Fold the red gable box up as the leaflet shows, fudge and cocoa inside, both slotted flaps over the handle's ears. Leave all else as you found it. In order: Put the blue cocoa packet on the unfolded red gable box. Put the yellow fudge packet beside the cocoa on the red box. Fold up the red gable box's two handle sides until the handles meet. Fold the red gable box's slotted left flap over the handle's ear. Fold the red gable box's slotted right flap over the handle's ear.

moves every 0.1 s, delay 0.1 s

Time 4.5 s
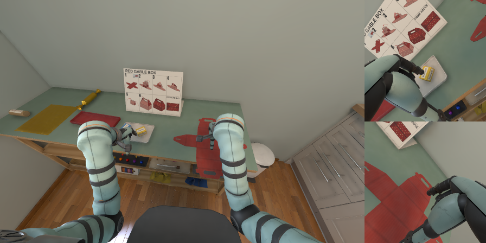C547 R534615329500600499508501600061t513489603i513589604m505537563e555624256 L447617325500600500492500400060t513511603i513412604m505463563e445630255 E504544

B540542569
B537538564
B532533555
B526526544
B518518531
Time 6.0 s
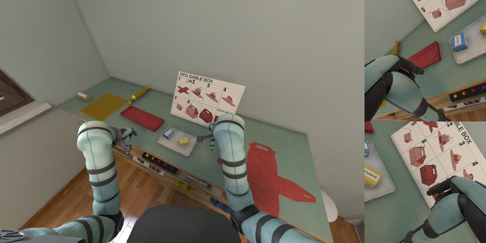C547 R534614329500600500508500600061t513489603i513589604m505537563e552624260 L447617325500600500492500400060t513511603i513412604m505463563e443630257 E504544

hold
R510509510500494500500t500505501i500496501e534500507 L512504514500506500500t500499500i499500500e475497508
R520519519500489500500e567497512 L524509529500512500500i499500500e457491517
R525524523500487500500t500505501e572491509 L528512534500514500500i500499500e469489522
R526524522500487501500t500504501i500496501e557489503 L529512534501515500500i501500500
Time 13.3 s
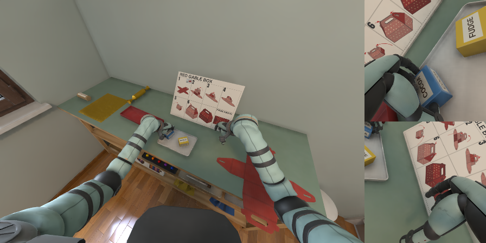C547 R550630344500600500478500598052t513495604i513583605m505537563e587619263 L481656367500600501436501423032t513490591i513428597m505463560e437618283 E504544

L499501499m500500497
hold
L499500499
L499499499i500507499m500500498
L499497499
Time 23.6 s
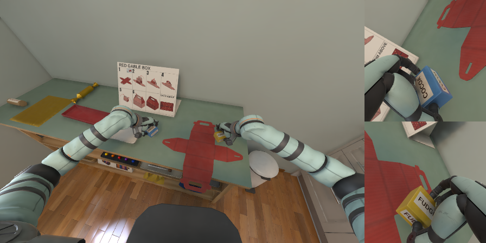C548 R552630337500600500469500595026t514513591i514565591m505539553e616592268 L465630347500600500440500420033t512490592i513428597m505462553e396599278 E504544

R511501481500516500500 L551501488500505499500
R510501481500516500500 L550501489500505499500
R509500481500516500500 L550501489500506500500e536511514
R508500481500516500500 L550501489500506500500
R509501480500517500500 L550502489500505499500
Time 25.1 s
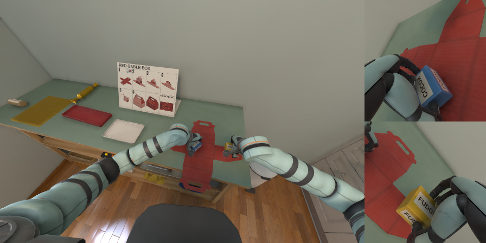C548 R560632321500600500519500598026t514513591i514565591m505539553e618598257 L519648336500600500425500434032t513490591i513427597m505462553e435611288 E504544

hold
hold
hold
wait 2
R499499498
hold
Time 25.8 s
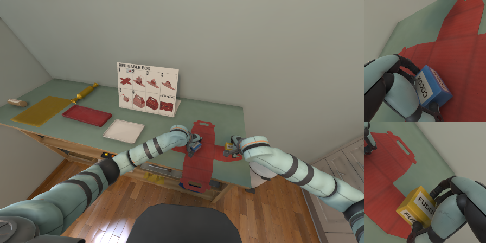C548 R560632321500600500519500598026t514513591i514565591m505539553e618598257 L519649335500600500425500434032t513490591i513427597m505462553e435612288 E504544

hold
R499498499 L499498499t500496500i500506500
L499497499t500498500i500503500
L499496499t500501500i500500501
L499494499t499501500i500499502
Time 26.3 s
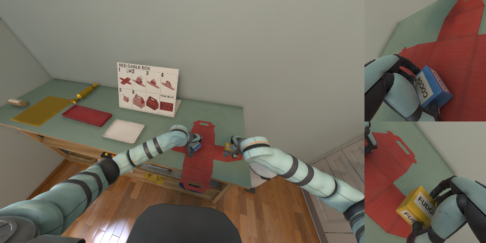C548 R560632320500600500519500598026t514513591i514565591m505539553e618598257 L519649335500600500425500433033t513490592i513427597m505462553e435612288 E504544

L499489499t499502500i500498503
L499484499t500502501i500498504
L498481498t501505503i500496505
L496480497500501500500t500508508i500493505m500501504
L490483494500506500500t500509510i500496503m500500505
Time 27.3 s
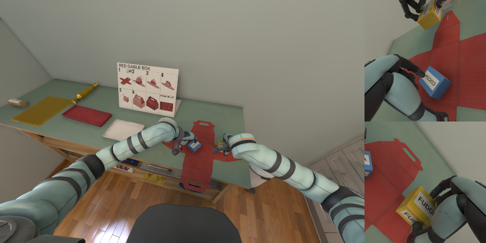C548 R550633325500600500519500598026t514513591i514565591m505539553e610602263 L508637329500600501411501455047t512502603i512420604m505463560e423607290 E504544

R466509514e471508521 L474498484499519500500
R475513510e479505514 L475498483499519500500
R486518505e488505505 L475498483500518500500
R494522501e495504498 L475498483500518500500
R498522499e499503496 L475498483499519501500
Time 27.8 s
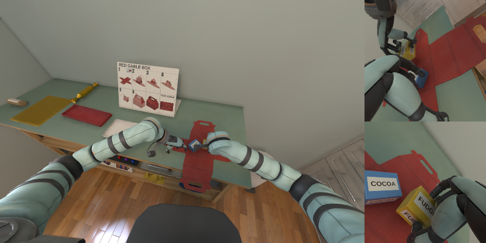C548 R536641331500600500519500598026t514513591i514565591m505539553e597607272 L495636320501600500401501489048t512502603i512420604m505463562e409602286 E504544

R500519499 L475498483499519501500
R501514499 L475499484499519500500e484494492
R500509499 L477499485499518500500
R500504499 L486498490500511500500
L495499496
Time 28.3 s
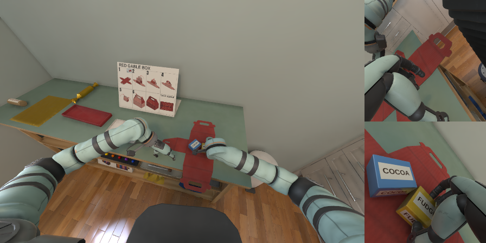C548 R536650331500600500519500598026t514513591i513565591m505539553e596609270 L482636313501600500402500522048t512502603i512420604m505463562e399597282 E504544

hold
hold
hold
hold
R501499499t500503499i500498500 Lt500496496i500506493
Rt501500500i500499500 Lt500490490i500511488
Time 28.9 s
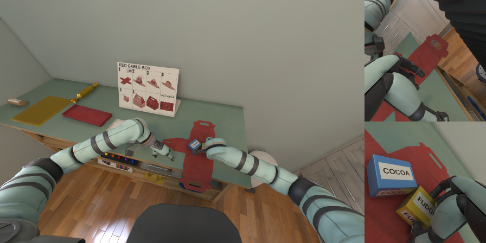C548 R536650331500600501519499598026t514513591i513565591m505539553e596609270 L481636312500600500403500523047t512502603i512420604m505463562e398597282 E504544

R501497499t499499500i500501500 Lt501489493i500507495
R501494499t499498500i500501500 Lt501494499i501503501m500500499
R500488499t499497500i500502499 Lt500499497i500501496m500500501
R500482499t500497501i500503500 Li500500498m500500501
R501480501t500491507i500508506m500499503 Lt499499499i500500499m500500499
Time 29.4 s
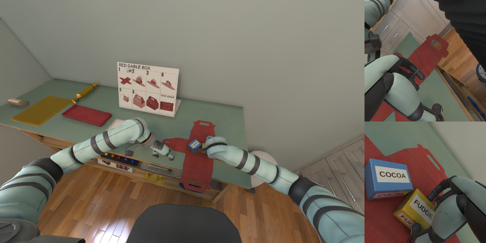C548 R536647331500600500519500598030t513510591i513567591m505539553e596609270 L481636312500600500403500523032t513492595i513431595m505463562e398597282 E504544

R502480503500499500500t500494505i500506506m500500505 L502499497t500501498i500499497m500500499
R503484509500493500500t500496503i500505505m500500505 L515504486t500499499i500499500
R505490515500486500500t500499501m500500505 L529510475t500499500i500502499
R507494519500482500500m500499504 L536512470t500500499i500501498m500500501
R508497521500481500500 L537512469t500499499i500501499
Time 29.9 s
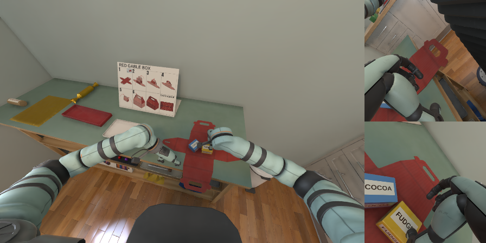C548 R537639337500600500504500600041t513503597i513575598m505538559e599604274 L490639305500600500403500523032t513491593i513430594m505463562e401600282 E504544

R508498522500481500500m500499502 L536511468500500500500t500497498i500502499m500500499e527522496
R508498523500481501500 L533510470t500493498i501505499m500500497
R507498523500481501500 L520506481t500501500i500500499m499500500
R507499523500481500500 Lt500499500i500502499m500501500
R507499522500480500500 L500499499t500503500i500497500m500500502
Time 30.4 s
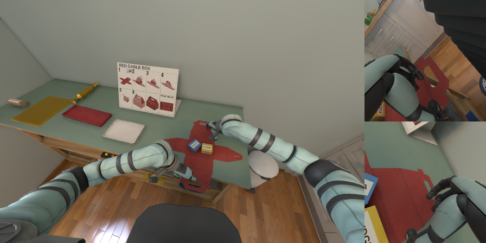C548 R541639350500600499469501595040t513503597i513575598m505537562e604594278 L505645292500600500403500523027t513488592i513433592m505463561e413611281 E504544

R507498523501480500500 Lt500502499i500498500
R507498523501481500500
R507498523501481500500
R507498522501481500500
R507498522500481500500
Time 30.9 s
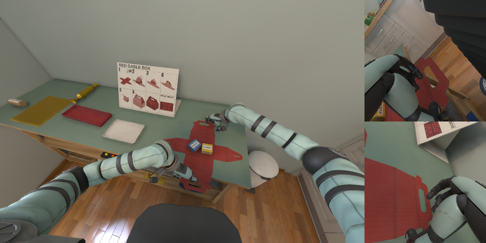C548 R545639363500600500437500577040t513503597i513575598m505537562e602587285 L505645292500600500403500523030t513490591i513431592m505463562e413611280 E504544

R508498523500481500500
R506498521501482500500
R503498512501488500500
hold
hold
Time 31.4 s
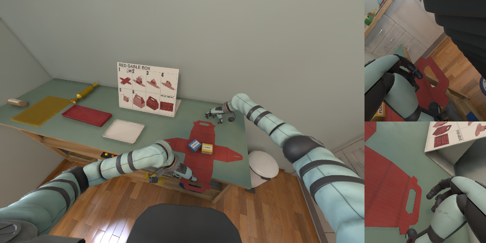C548 R548639373499600499417500556040t513503597i513575598m505537562e591585292 L505645292500600500403500523030t513490591i513431592m505463562e414611280 E504544

hold
hold
R500499499
R500499499
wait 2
R501498498 Le503506495
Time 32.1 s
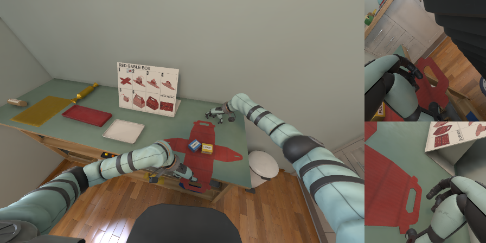C548 R548639373500600500417500556040t513503597i513575598m505537562e590585293 L505645292500600500403500523030t513490591i513431592m505463562e413611280 E504544

Le509516485
Le514522477
Le516521476
hold
Le505504495
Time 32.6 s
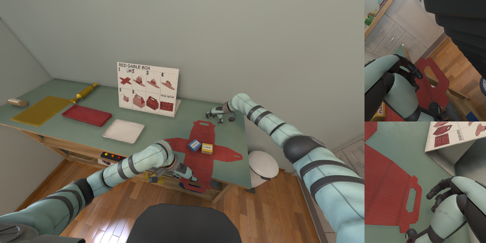C548 R549639372500600500417500556040t513503597i513575598m505537562e591585293 L505645292500600499403500523030t513490591i513431592m505463562e418619271 E504544

hold
hold
R499509499t500503496i500497496 L499509499
R499519499t500505494i500495494 L498517499
R498523499500500499500i500495494 L498517499
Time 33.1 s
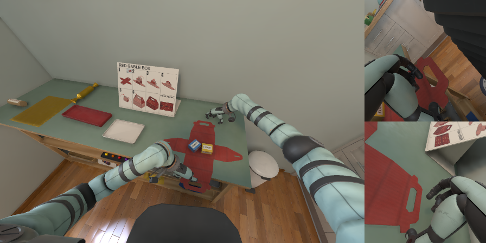C548 R549641373499600500417500556039t513504597i513574597m505537562e590586293 L505647292500600500403500523030t513490591i513431592m505463562e419620269 E504544

R498521499t500504497i500495497 L499513499501501500500
R499517499i500499500 L500509499
R500513499t500504499i500497500m500500499 L500506499
R500509499501500500500t500501500i500500499m500500501
R500506499t499501501i500497499m500499500
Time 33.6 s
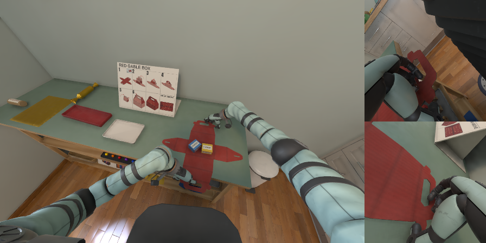C548 R548652373500600499417500556030t513510591i513568592m505537562e583590293 L504654292500600500403500524030t513490591i513431592m505463562e420622266 E504544

R500503498t500501500i500499500m500500501
L500499500
hold
Rt500501500
Rt500504500i500497501 Lt500498500i500503500
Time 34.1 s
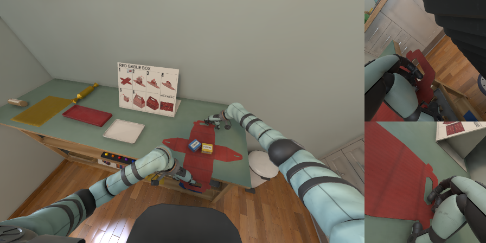C548 R548654373500600500418500557028t513511591i513567591m505537562e582590294 L504655293500600500403500524030t513490591i513431592m505463562e420622266 E504544

R500501499t501506500i501495501 Lt500495500i500505500
R500500499
Ri501495500 Lt501495500i501505500
Ri500495500 L501498499i501505500
Ri500495500 Lt500501500i500501500
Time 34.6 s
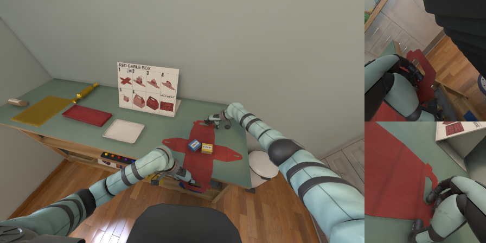C548 R548654373500600500417500556020t514517591i514563591m505537562e582590293 L504654292500600500403500524024t513486591i513436592m505463562e420622266 E504544

Rt500496500i500498501 Lt500499499i500502499m500500499
Rt500501499i500497499m500500499 Lt500496499i501504498m500500497
Rt500505499i501494498m500500497 Lt500496499i500503499
Rt501511497i502490496 Lt500495499i500505499m500500497
Rm500500497 Li500503500m500500497
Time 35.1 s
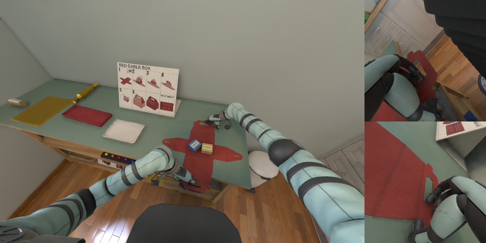C548 R548654373500600500417500556019t513517590i514559591m505537561e582590293 L504654292500600500403500524021t513485590i514438591m505463560e420622266 E504544

Rt501510497i502489496m500500497 Li500504499
Lm500500497
Rm500500497
hold
R500499498502500499500 L500498500498499501500
R500498498504500499500m500500498 L500496500496499501500
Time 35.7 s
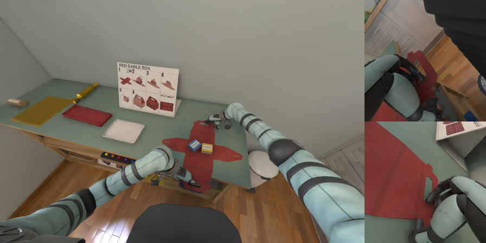C548 R548654373500600500417500556018t513517591i514560591m505537556e582590293 L504654292500600500403500524021t513484590i514438591m505463556e420622266 E504544

R500495498507500498500 L500494500493500502500t500497499
R500493497510500498500 L500492501490500502500e505495515
R499491496513500497500t501506498i501492497m500501498 L501491502487500503500e506493518
R499490495515500497500i501493498 L501490502485500503500e507490522
R498490494517500497500i501491497 L501489503483500504500m500500501e507488523
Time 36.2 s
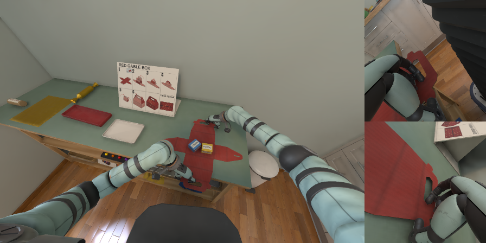C548 R548651373505599516417495556018t513517591i514560591m505537554e591592288 L504651292496599485403500524020t513484591i514438591m505463556e421619272 E504544

R498490493517500496500t502507498e519504485 L501488505483500504500
R497490493517499496500t502508498i502489496 L501488506485499504500
R496490492518499496500t502509497i502488495 L501489506487499503500m500500501
R496491491518500496500 L501490507489499502500i500504499
R496491490518500496500 L502490507490499502500m500500501
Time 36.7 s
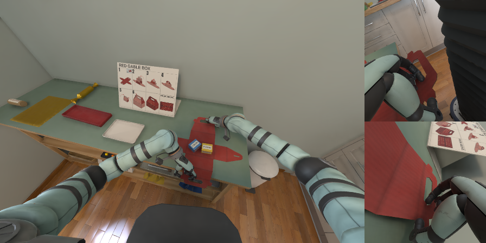C548 R548647372512588546417484553019t513518591i514560592m505538553e600597279 L504646293489590457403500524020t514484591i514438592m505463557e425613283 E504544

R496492490518499496500 L502491507492500502500
R497492491518499496500 L501492507494500502500
R497494491514500497500 L501493507495499501500
R498495491510501498500 L501494506496499501500
R498496493506500498500 L501496505
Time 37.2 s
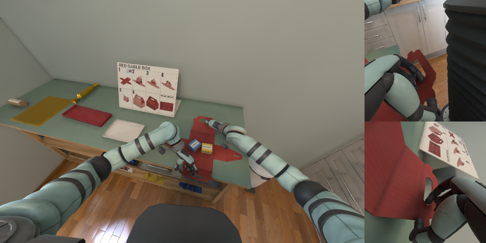C548 R547642369517568571415474545019t513518591i514560592m505538553e599609267 L505641297487582445403500524020t514484591i514438592m505463557e428609290 E504544

R499498495502500499500 L501497504
hold
hold
hold
Rt501505499i501494498 Lt500499500i500502500
R499500498t501500500i500499500 L500499501t499500500i500501500
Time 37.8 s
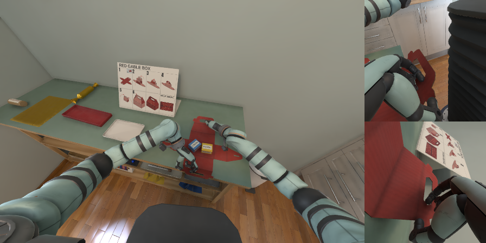C548 R547640367518564575415472544019t513518591i514560592m505538553e598612264 L506640298486581443403500524020t514484590i514438592m505463557e429608291 E504544

R499499497t500499500i500501500 Lt500501500i500499500
Rt500498500i500502500 L500499501t499502500i499498500
R500498498t500497500i499503500 L500498501t499503500i499497500
R499496497t500494500i499507500m500499503 L500497500t498503500i499496500
R499494494t499493500i499508499m500499506 L500494501t499506500i500494499m500500502
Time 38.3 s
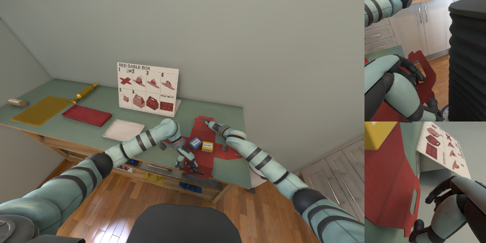C548 R547640366518564575415472544021t512516591i514561592m505538553e598612263 L506640299486581443403500523023t514486591i514437592m505463557e429607291 E504544

R499493492499501500500t499495500m500498506 L501491503t499504500i499495499m500500503
R500494495495505502500m500500506 L502492499504495498500t500503500m500500504
R501496500490509504500t501500500m500500504 L503495494509491497500t500501500
R501497502487511505500 L502496491512488496500m500500502
R502497503487511506500 L503497489512487495500e487517476
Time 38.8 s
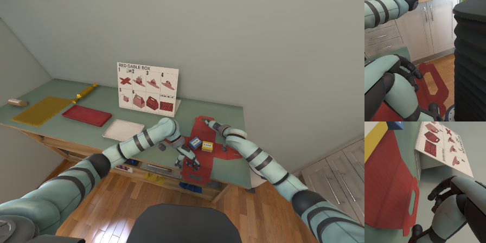C548 R547638364521570568419474552031t511509591i513569591m505536561e597613262 L507637299492585448401501517031t513491591i513431591m505463561e426608290 E504544

R503497504487512506500m500500501 L504498488512487495500t500499500e490519474
R504499504486512506500 L504499488513488496500e491517473
R504499505487512506500 L504499488513488496500
R504498505487512505500 L504498488512487496500
R503498504487511505500 L504499488512487495500
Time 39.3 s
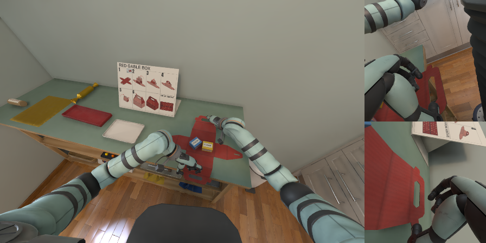C548 R549639366524587543436481574030t512510591i513569591m505536562e591613268 L510637294509595470401508494030t512490591i513431591m505463562e420617276 E504544

R503498504487511506500 L505499488512487495500
R504499504486512506500 L505499487513487496500
R504499504486512505500 L505499487513488496500
R504499504487512505500 L505499488513488496500
R504499504487512505500 L504499489512488496500e510512454
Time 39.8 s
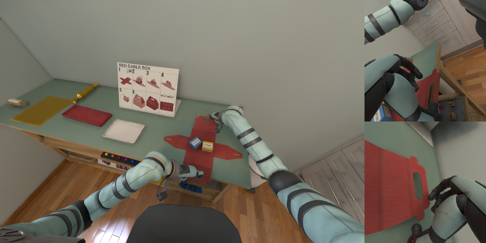C548 R551639368520597513455497589030t512510591i513569591m505536562e584609277 L513637289522597496406520473030t513490591i513431591m505463562e420626256 E504544

R505499504487511506500 L502499493507492497500
R505499504487511506500 L501499497
R504499505487512505500 L500499500501500500500
R504499505488511505500 L500499500
R503499502493507503500
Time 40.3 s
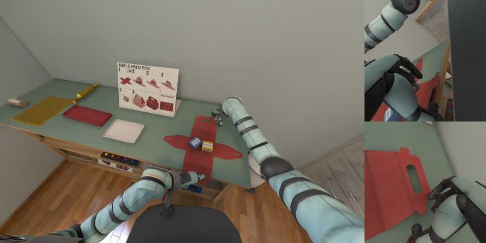C548 R553640370509598485475517595030t512510591i513569591m505536562e577603286 L514637286526596510411528465030t513490591i513431591m505463562e423629243 E504544

hold
R500498498500500500500
hold
R501499500 L500500501
R506504506500502500500 L500507507500502500500
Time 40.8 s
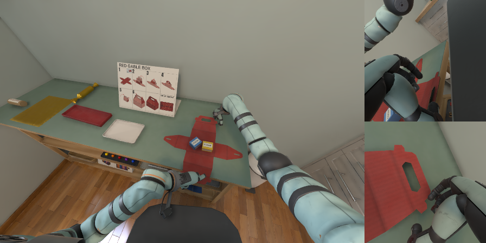C548 R554640371505597478481523595030t512510591i513569591m505536562e576600288 L514637286526596510411528465030t513490591i513431591m505463562e423629243 E504544

R510510510501503500500 L500514511500503500500
R507515508501502500500 L499518509
R503517502 L499519504500501500500
R500513495 L500516503
R498509491 L501511505
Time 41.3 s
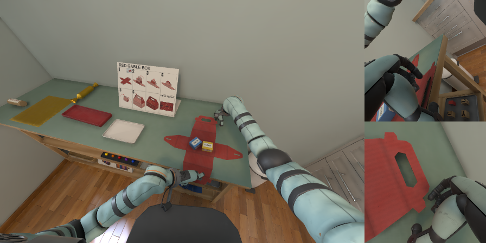C548 R557647374504597478483523596030t512510591i513569591m505536562e575598289 L514645290526596509409528468030t513490591i513431591m505463562e420628245 E504544

R497504488 L503505509
R497498487 L504498512
R497489488 L503485511
R497480490 L503472509
R497476490 L504468509501500496500e506499514
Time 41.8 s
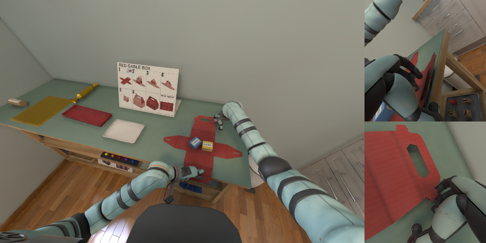C548 R556648368504598478483522596030t512510591i513569591m505536562e577604285 L516646296526596509409527468030t513490591i513431591m505463562e421627250 E504544

R497476488501500500500 L504470510502500493500
R497476486503500501500 L504471513503502492500t500501500
R497476485503500501500i500499500 L504472516504505492500
R496478483503500500500 L505473518503506491500
R495479482503500500500 L506475520502506491500
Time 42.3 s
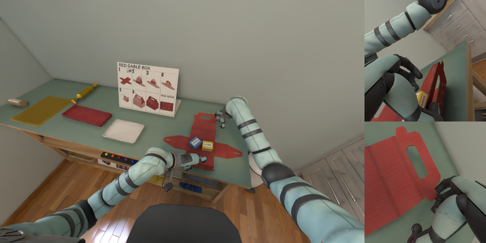C548 R554635362503598482483518597030t512510591i513570591m505536562e580607281 L518629303537592512412539473031t513491591i513431591m505463562e422625260 E504544

R494480479502500501500 L507477521503506491500
R494482477502499501500 L507478523503506490500e502490522
R494484475501498500500i500499500 L507480525502506490500t500499499e504490521
R494486474500497500500e503506491 L508483527502506491500e506489522
R493489473499497500500 L509487529502506493500e509488524
